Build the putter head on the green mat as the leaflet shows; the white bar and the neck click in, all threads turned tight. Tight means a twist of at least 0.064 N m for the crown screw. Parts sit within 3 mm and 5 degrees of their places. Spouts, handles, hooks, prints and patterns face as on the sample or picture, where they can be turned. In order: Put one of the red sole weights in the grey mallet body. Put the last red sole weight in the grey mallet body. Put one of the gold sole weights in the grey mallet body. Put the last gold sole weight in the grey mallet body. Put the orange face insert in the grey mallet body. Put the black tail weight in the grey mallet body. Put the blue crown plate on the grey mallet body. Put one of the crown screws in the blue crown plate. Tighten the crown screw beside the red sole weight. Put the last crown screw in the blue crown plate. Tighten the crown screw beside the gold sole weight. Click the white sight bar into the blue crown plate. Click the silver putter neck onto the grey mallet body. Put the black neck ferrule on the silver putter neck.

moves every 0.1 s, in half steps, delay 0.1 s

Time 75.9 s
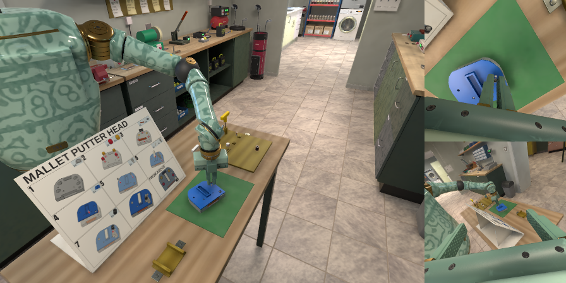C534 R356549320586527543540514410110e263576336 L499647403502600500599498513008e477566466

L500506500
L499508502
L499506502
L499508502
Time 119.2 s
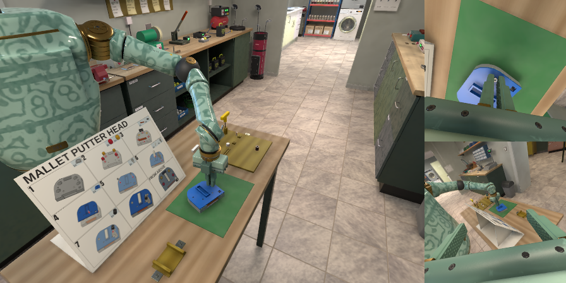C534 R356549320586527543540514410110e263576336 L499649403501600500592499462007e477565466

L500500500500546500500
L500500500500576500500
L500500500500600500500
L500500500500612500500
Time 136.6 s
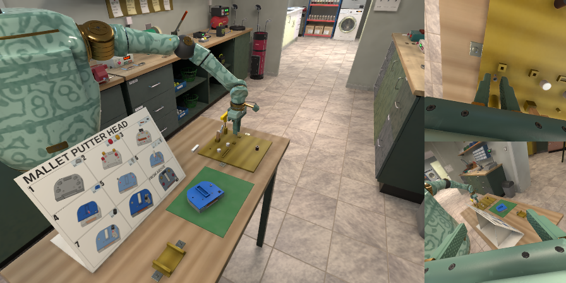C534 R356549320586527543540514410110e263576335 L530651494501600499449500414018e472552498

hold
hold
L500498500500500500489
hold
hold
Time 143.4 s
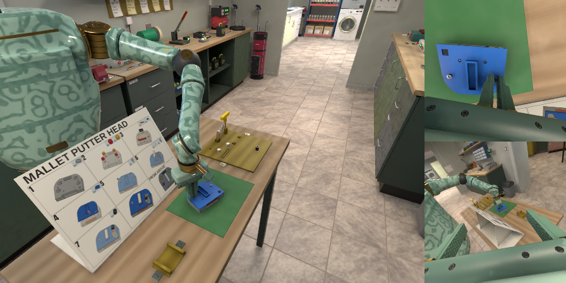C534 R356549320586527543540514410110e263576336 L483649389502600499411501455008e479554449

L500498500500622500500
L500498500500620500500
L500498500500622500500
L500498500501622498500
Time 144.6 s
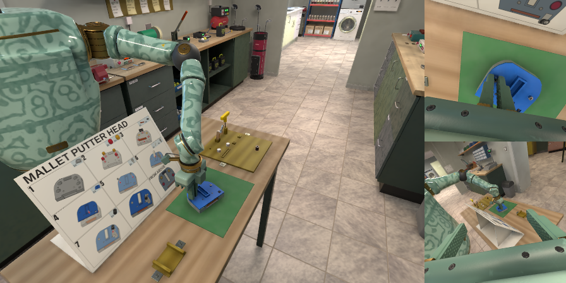C534 R356549320586527543540514410110e263576336 L483649388499600499558501581008e479548445

L499498502500548500500
L500498500500518500500
hold
hold
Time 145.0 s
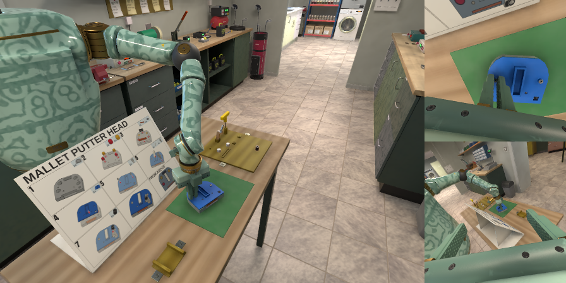C534 R356549320586527543540514410110e263576335 L483649389499600499585501552008e479548444

L500498500500500500510
L500498500500500500508
hold
hold
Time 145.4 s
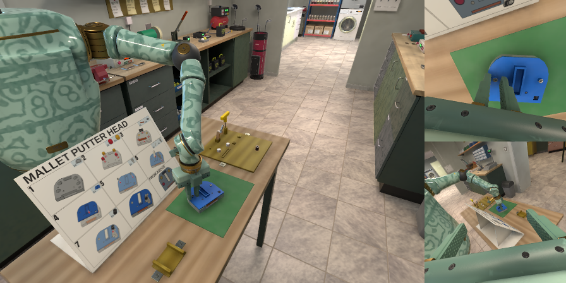C534 R356549320586527543540514410110e263576335 L483649389499600499585501552015e479548444

L499500502500494497500
L499500502500472497500
L499500502500444497500
L499500502500416497500
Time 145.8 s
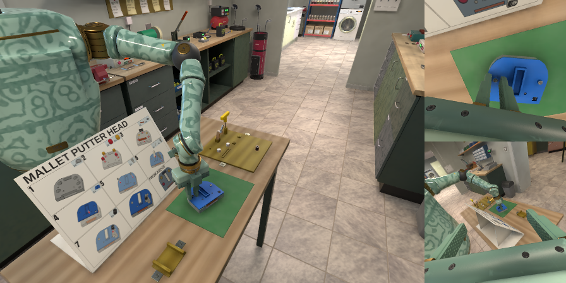C534 R356549320586527543540514410110e263576335 L483649389501600499577500563016e479548444

L499500502500400500500
L500500500500394500500
L500500500500392500500
L500498500498392499500
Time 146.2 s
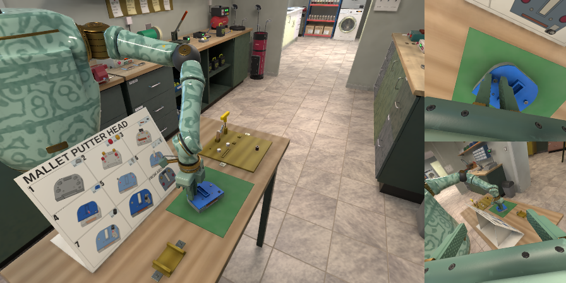C534 R356549320586527543540514410110e263576335 L483649389501600500526500597016e479550445

L499498502498392499500
L500498500497392500500
L500500500499392502500
L500500503500392500500
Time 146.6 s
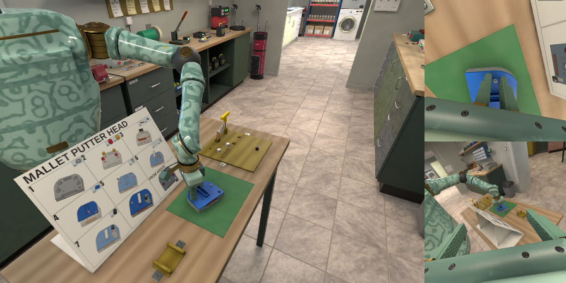C534 R356549320586527543540514410110e263576335 L483649388501600499450501587016e479552447

L500500500500392500500
L500500500500392500500
L500500500500394500500
L499500502498408499500e500502503
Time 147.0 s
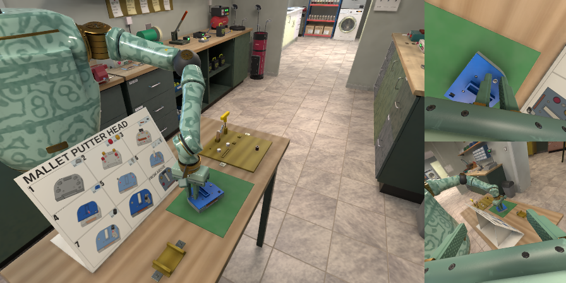C534 R356549320586527543540514410110e263576335 L483649389501600500403501525016e479555449

L499498502498428499500
L500498500500456500500
hold
hold
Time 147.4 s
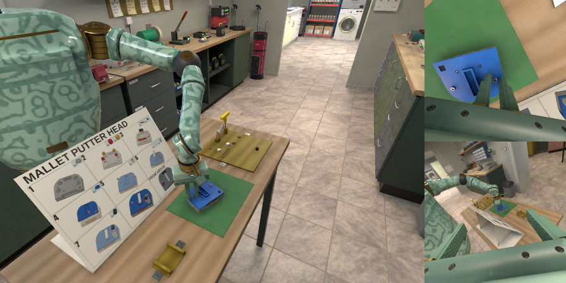C534 R356549320586527543540514410110e263576335 L483649389501600499404501472016e479556450

hold
L499498502500472500500
L499498502500440500500
L500498500500414500500
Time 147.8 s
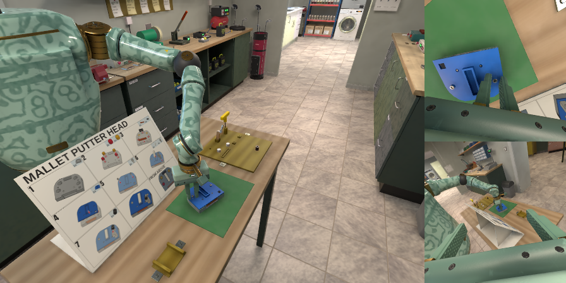C534 R356549320586527543540514410110e263576335 L483649389501600499406500465016e479556450

L500500500498398499500
L500500500498390499500
L499500502500390500500
L500498500500388500500
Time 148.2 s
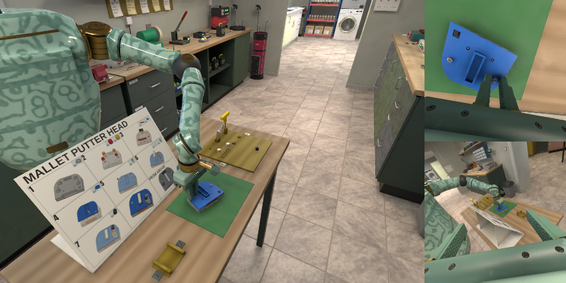C534 R356549320586527543540514410110e263576335 L483649389501600499451500413016e479559452

L500498500500388500500
L499500502500390500500
L499500502500392500500
L500500500500406500500
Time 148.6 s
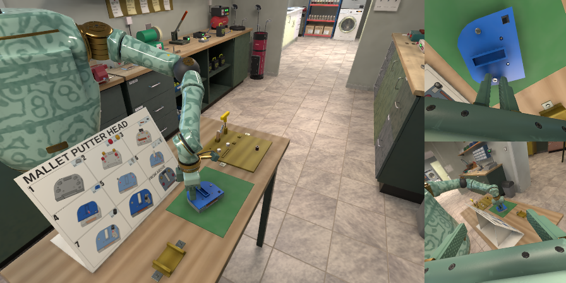C534 R356549320586527543540514410110e263576335 L483649389501600499530499405016e478562454

L500500500500424500491
L500498500498456499500
L499500502500484500500
hold
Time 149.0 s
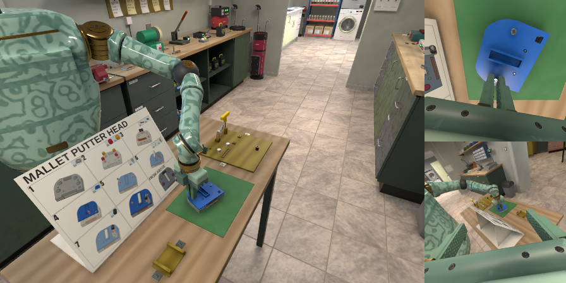C534 R356549320586527543540514410110e263576335 L483649389501600499575499434007e477565455

L500500500500506500500
L500500500500532500500
L500500500500562500500
L500500500500588500500
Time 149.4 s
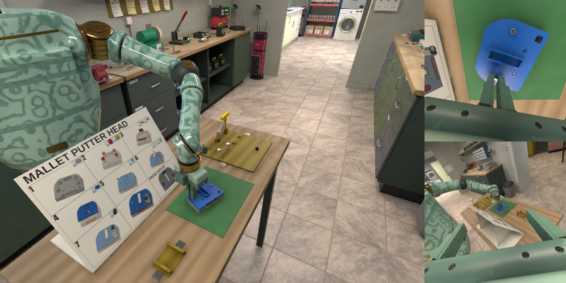C534 R356549320586527543540514410110e263576335 L483649389501600499565499424007e477564454

L500500500500604500500
L500500500500614500500e506478489
L500500500500616500500
L500500500500616500500
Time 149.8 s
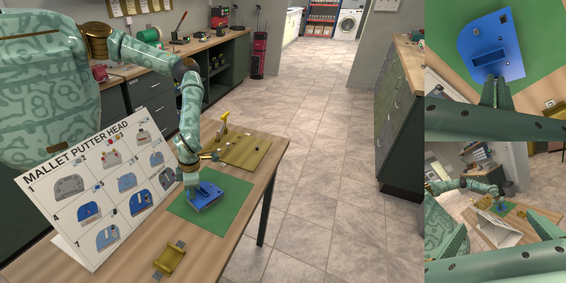C534 R356549320586527543540514410110e263576335 L483649389501600499506499400007e478561453

L500500500500614500500
L500500500500616500500
L500500500500616500500
L501500498500614500500
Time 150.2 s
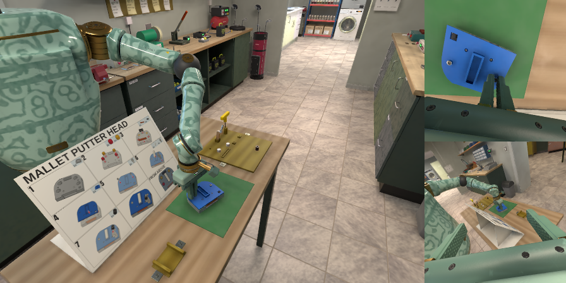C534 R356549320586527543540514410110e263576335 L483649389501600499429500430007e479558451

L500500500500614500500
L500500500500614500500
L500500500500616500500
L500500500500614500500
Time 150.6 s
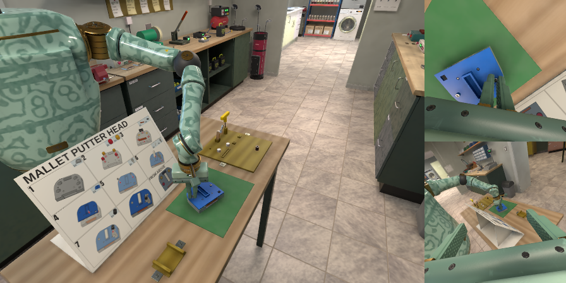C534 R356549320586527543540514410110e263576335 L483649389501600500401501516007e479555449

L498500499500616500500
L498500499500614500500
L498500499500614500500e501482486
L498500499500614500500
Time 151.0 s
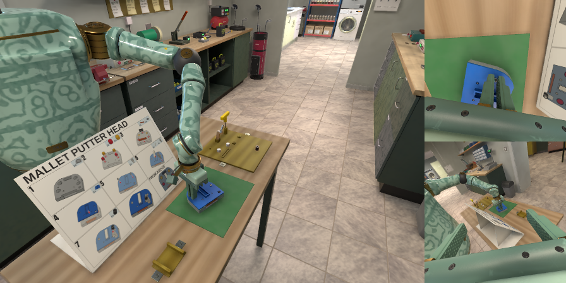C534 R356549320586527543540514410110e263576335 L483649389501600499437501578007e479553448

L498500499500616500500
L498500499500616500500
L498500499500616500500
L500500500501614498500
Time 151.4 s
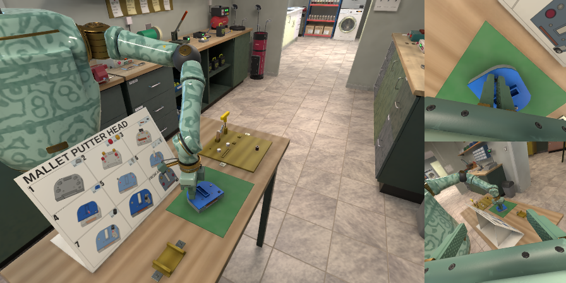C534 R356549320586527543540514410110e263576335 L483649389501600499516501599007e480550446

L500500500501612498500
L500500500502598501500
L500500500502578501500
L500500500500546500500
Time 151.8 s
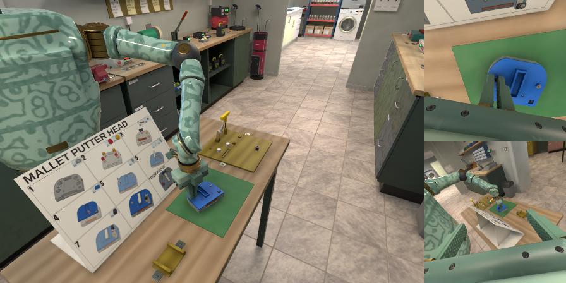C534 R356549320586527543540514410110e263576335 L483649389501600499582500558007e479548444

hold
hold
hold
L500500500500500500509
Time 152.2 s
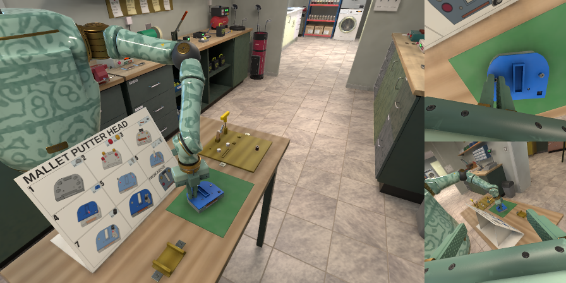C534 R356549320586527543540514410110e263576335 L483649389501600499592500540007e479548444

hold
hold
hold
L499498502500482500500
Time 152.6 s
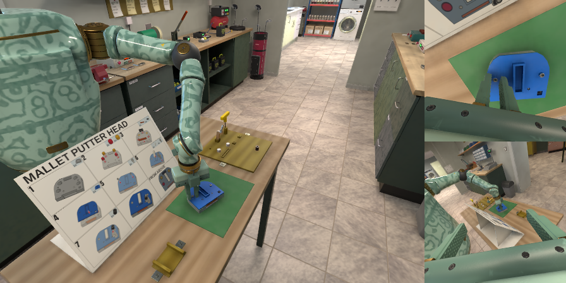C534 R356549320586527543540514410110e263576335 L483649389501600499592500540016e479548444

L499498502500454500500
L499500502500424500500
L499500502500400500500
L500498500498388499500
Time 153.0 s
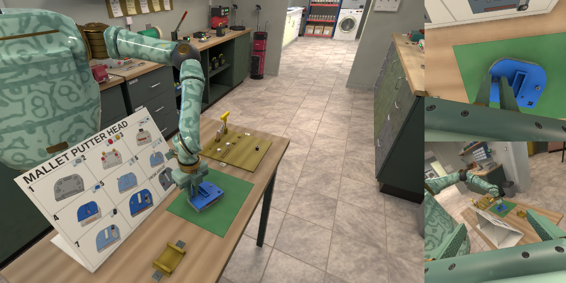C534 R356549320586527543540514410110e263576335 L483649389501600499569500573016e479548444

L500500500498384499500
L500500500500384500500
L500498500500382500500
L499498502500382500500
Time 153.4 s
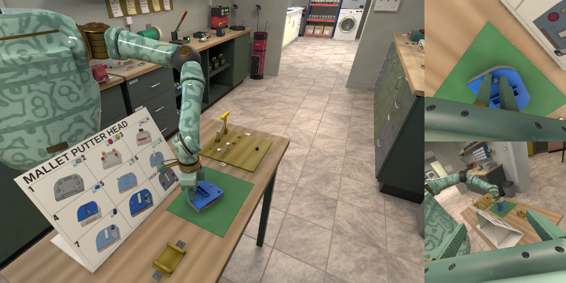C534 R356549320586527543540514410110e263576335 L483649389501600500492500600016e479551446

L499500502498382499500
L500500500498382499500e500508507
L500500500498384499500
L500498500500384500500
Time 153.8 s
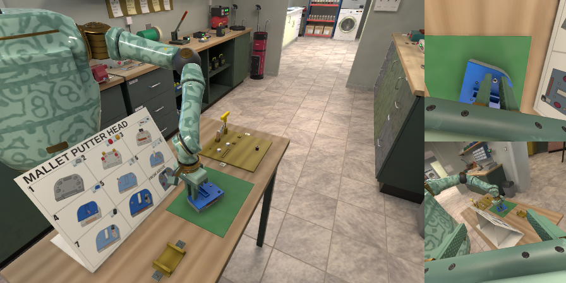C534 R356549320586527543540514410110e263576335 L483649389501600499419501559016e479553448

L499500502499382502500
L500500500498382499500
L502500501498384499500
L502498501500384500500
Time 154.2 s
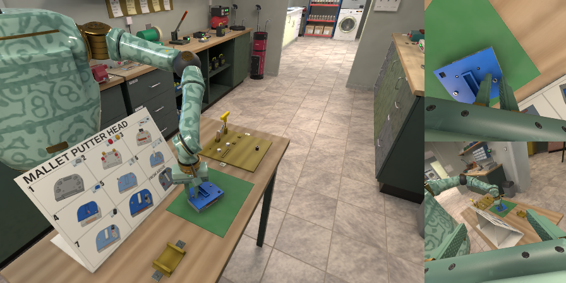C534 R356549320586527543540514410110e263576335 L483649389501600499403501478016e479556450

L499500502500382500500
L499500502500382500500e498510506
L499500502498382499500
L500498500498382499500
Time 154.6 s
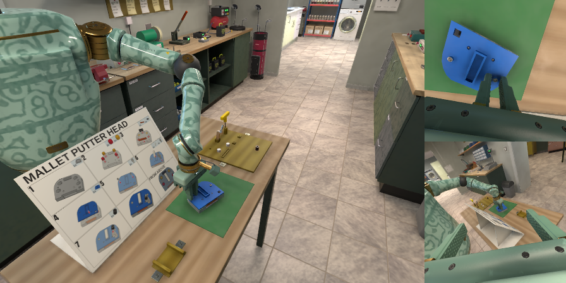C534 R356549320586527543540514410110e263576335 L483649389501600499453500412016e479559452

L500500500500384500500
L500500500500384500500
L500500500500382500500
L499500502500392500500
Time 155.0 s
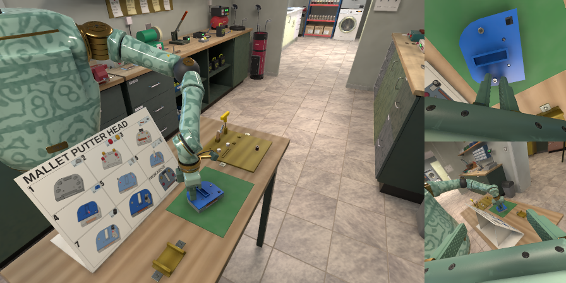C534 R356549320586527543540514410110e263576335 L483649389501600499536499407016e478562453

L499500502500408500500
L500498500498436499491
L500498500500470500500
L500500500500492500500
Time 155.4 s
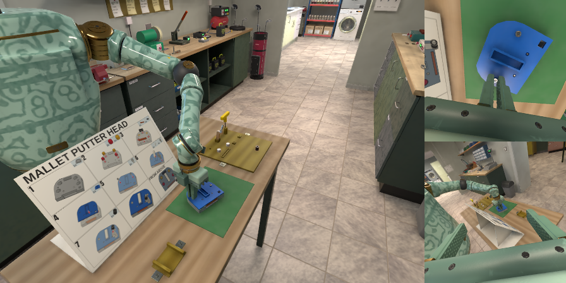C534 R356549320586527543540514410110e263576335 L483649389501600499582499442007e477565455

hold
L500500500500518500500
L500500500500548500500
L500500500500578500500e505482494
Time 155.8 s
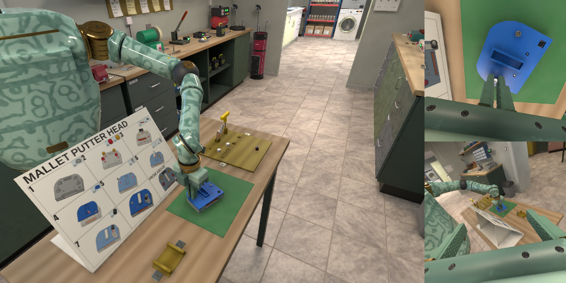C534 R356549320586527543540514410110e263576335 L483649389501600500576499435007e477565455

L500500500500600500500
L500500500500614500500
L500500500500618500500
L500500500500618500500
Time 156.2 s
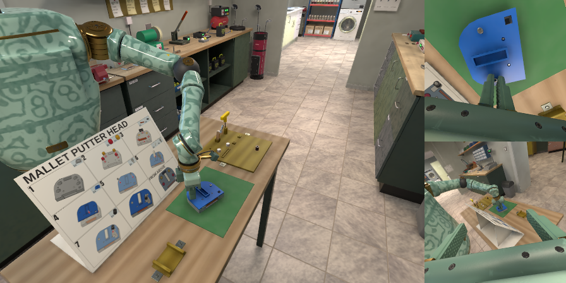C534 R356549320586527543540514410110e263576336 L483649389501600499513499401007e478562453

L500500500500618500500
L500500500500618500500
L500500500500618500500
L500500500500618500500
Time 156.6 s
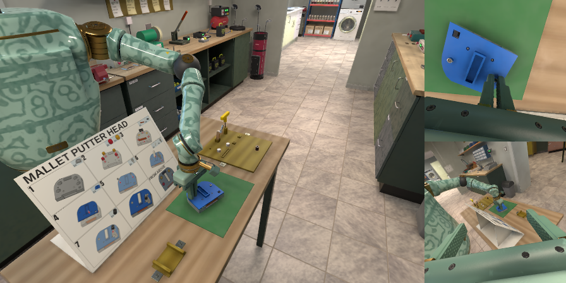C534 R356549320586527543540514410110e263576336 L483649389501600499433500426007e479559452

L500500500500618500500
L500500500500618500500
L500500500500618500500e502480487
L500500500500618500500
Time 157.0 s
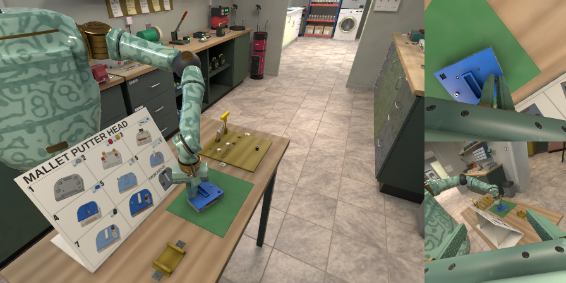C534 R356549320586527543540514410110e263576336 L483649389501600499400501502007e479556450

L500500500500618500500
L500500500500618500500
L500500500501618498500
L500500500501618498500
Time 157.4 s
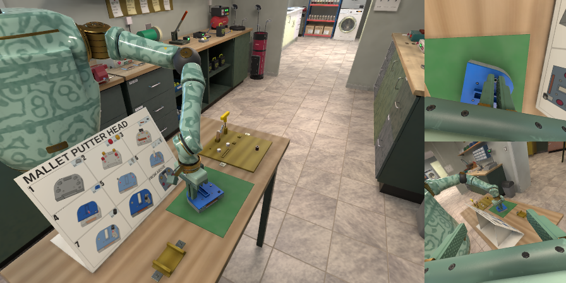C534 R356549320586527543540514410110e263576335 L483649389501600499437501577007e479553448

L500500500500618500500
L500500500502616501500
L500500500500618500500
L500500500500618500500
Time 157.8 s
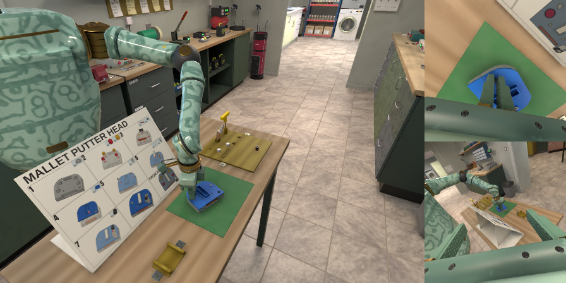C534 R356549320586527543540514410110e263576335 L483649389501600499517500599007e479550446

L500500500500618500500
L499500502501608498500
L499500502501592498500
L499500502502564501500
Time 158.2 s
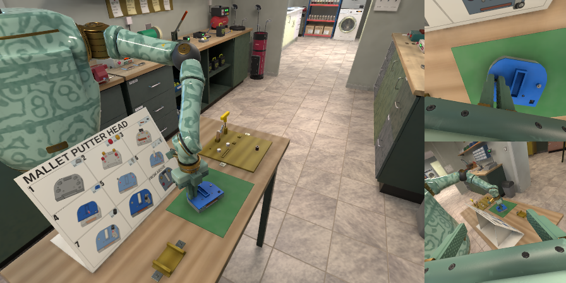C534 R356549320586527543540514410110e263576335 L483649389502600499583499555007e479548445

L500500500502530501500
L500500500500508500500
hold
hold
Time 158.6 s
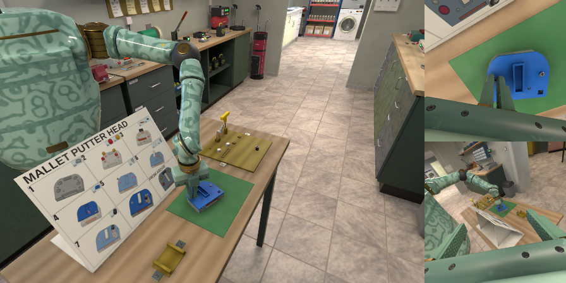C534 R356549320586527543540514410110e263576335 L483649389501600499593499536007e479548444

L499500502500500500509
hold
hold
hold
L500498500500482500500
